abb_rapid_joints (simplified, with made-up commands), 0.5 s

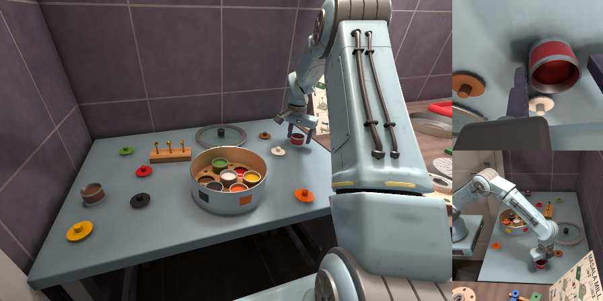R joints 23 47 -1 80 -15 63 14, 615 -243 36, 1 1 -100, -83 -56 -1, 60. Torso joints 479. Camera 17 188 402, 81 -24 -53, -28 -96 0
MoveAbsJ [23.4,46.9,-0.9,79.6,-15.2,62.7,13.9], v10, fine, tool0;
g_MoveTo 60.3;
Set_torso [478.8];

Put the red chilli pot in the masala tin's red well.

MoveAbsJ [23.6,46.8,-0.8,80.1,-15.0,62.2,13.9], v10, fine, tool0;
g_MoveTo 20.3;
